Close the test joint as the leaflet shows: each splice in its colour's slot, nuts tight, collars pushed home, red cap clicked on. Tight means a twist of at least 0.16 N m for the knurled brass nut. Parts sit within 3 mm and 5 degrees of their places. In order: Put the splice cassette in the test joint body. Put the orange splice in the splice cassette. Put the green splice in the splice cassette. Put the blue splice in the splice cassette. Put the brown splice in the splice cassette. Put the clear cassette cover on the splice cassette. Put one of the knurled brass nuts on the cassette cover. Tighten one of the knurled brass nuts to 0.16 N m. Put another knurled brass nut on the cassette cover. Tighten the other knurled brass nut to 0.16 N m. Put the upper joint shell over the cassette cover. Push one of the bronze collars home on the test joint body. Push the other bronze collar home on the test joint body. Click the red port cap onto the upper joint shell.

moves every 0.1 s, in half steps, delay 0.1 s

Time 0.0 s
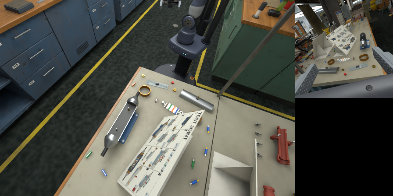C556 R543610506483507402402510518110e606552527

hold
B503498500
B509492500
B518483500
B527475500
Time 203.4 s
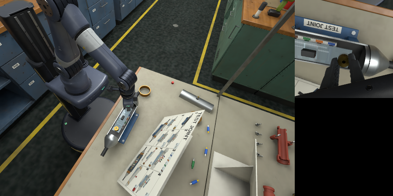C556 R483671348501600500509500600021e427556378

R498500500502612500500
R498500500502610500500
R498500500502610500500
R498500500502612500500
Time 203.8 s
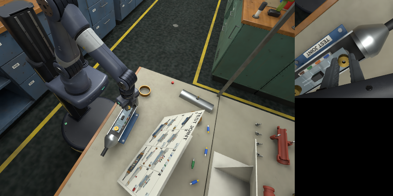C556 R483671348501600500581500559021e427556378

R498500500502612500500
R498500500502612500500
R498500500502610500500
R498500500502610500500
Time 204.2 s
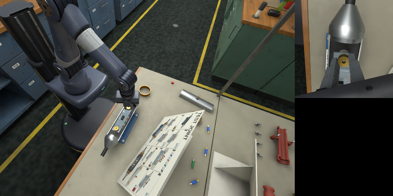C556 R483671348501600500598499480021e427556378

R500500500502612500500
R500500500500610500500
R500500500500612502500
R500500500502610500500
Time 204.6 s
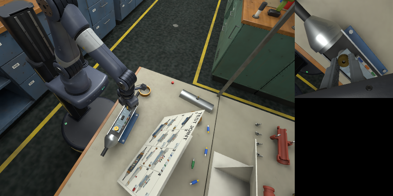C556 R483671348501600500551500414021e428556378

R500500500502604500500
R500498500500566500500
R500498500500522500500
hold
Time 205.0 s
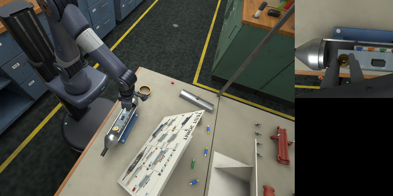C556 R483671348501600500493500400021e427556378

hold
R500498500500500500510
R500498500500500500507
R498500500
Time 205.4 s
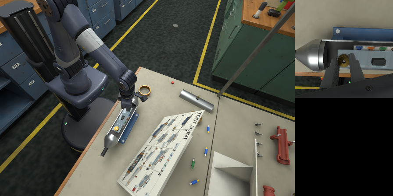C556 R483671348501600500493500400028e427556378

hold
R498500500500474500500
R498500500500430500500
R498500500500400500500
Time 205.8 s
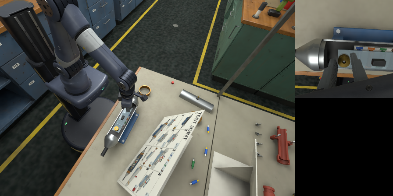C556 R483671348501600500508500400028e428556378

R500498500500392500500
R500498498500390498500
R498500498500390498500
R498500500500390500500
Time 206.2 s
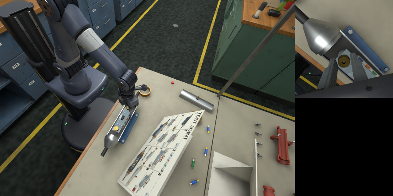C556 R483671348501600501578500437028e427556378

R500500500500388500500
R500500500500388500500
R498498500500388498500
R498498500500390498500
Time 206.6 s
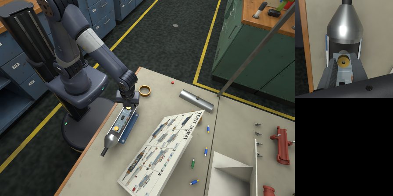C556 R483671348501600501599499516028e428556378

R498500498498390500500
R498500498498390500500
R498500500500390500500
R498500500500388500500
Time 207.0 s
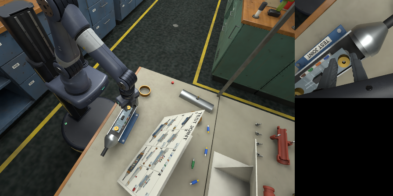C556 R483671348501600500555499584028e427556378

R500500500500388500500
R500498500500390500500
R500498500500390498500
R498500500500390498500
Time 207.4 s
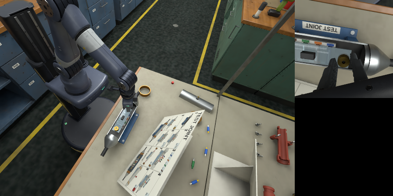C556 R483671348500600501474499596028e428556378

R498500498500390500500
R498500498498390500500
R498500500498390498500
R498498500500388498500
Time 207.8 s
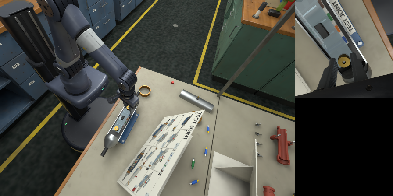C556 R483671348500600500411500546028e428556378

R500498500500388500500
R500500498500388500500
R500500500500388500500
R498498500500416498500
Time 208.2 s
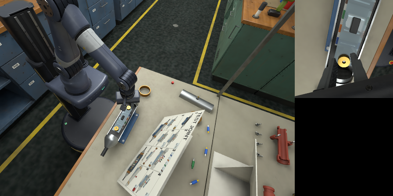C556 R483671348500600501407501464028e428556378

R498498500500458498500
hold
hold
R500500500500502500473
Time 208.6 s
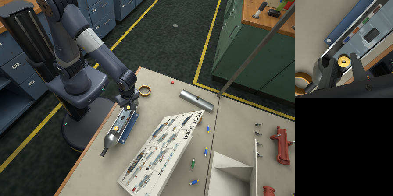C556 R483671348501600501421501439028e427556378

hold
hold
R500500500500500500500
R500500500500524500500
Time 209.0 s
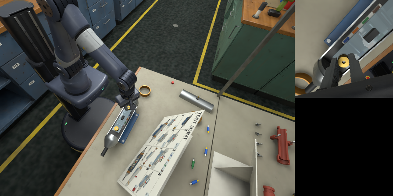C556 R483671348501600501420501440021e428556378

R500500500500568500500
R500500500500600500500
R500500500500610500500
R500500500500610500500
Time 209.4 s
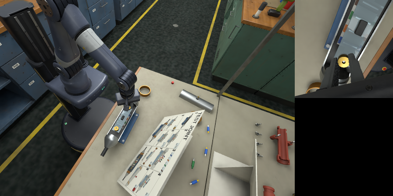C556 R483671348501600500401501490021e428556378

R498500500502610500500
R498500500502610500500
R498500500502610502500
R498500500502610502500
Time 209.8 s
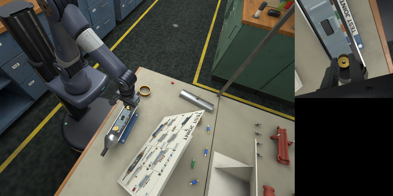C556 R483671348501600500425501567021e428556378

R498500500502612502500
R498500500502612500500
R498500500502612500500
R498500500502610500500
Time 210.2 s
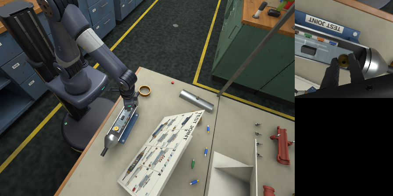C556 R483671348501600500500500600021e428556378

R498500500502610500500
R498500500502612500500
R498500500502610500500
R498500500502610500500
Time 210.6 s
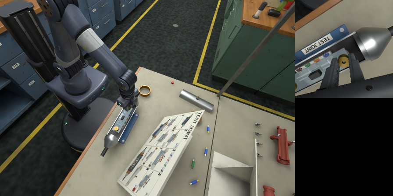C556 R483671348500600500574500568021e428556378

R498500500502612500500
R498500500502612500500
R498500500502612500500
R500500500502614500500
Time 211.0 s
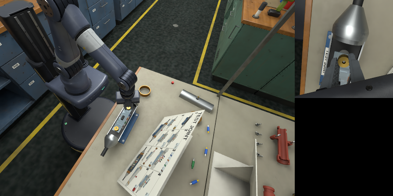C556 R483671348500600500600500492022e428556378

R500500500500614500500
R498500500500590500500
R498498500500544500500
hold
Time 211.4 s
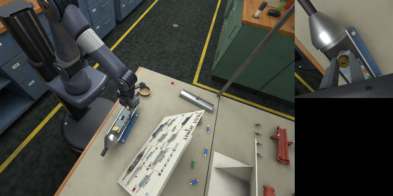C556 R483671348501600501571500430022e428556378

hold
R498498498500502500510
R498498498500502500508
hold
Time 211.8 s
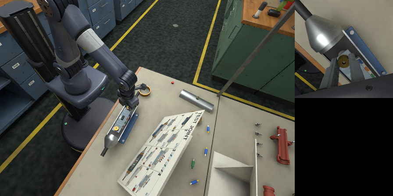C556 R483671348500600501570500428027e428556378

hold
R500500500
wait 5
R498500500
hold
hold
hold
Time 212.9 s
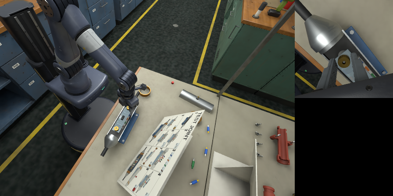C556 R483672348500600501570500428029e428556378

R500474502500500498500
R509450502499502496500
R542448505497506488500
R577460506497512478500
R598472509499516476500
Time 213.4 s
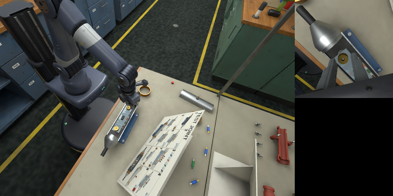C556 R489663349507600499567495426029e425555381

R605482512501516477500
R609494511503518477500
R609504511507518478500
R605520512509518484500
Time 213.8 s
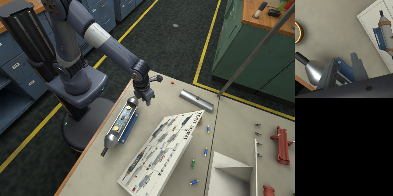C556 R512660352524597499555485418029e434558379

R594534510510520488500
R572538509510518490500
R546536506509514494500
R521522503
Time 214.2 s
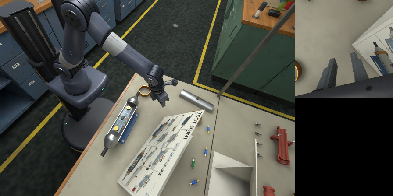C556 R531667354531595502542488410029e447565377

R506508501
hold
hold
hold
B499501499
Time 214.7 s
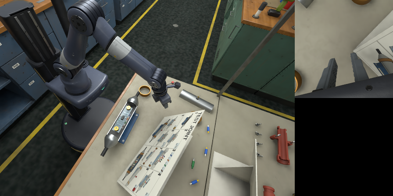C556 R533669354531595502541489409029e448566376

B495507495
B487519489
B478532481
B472541475
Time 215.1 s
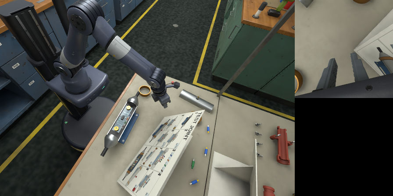C556 R531669357532595502539489408029e446566384

B470543474
B471542475
B476535478
B483524485
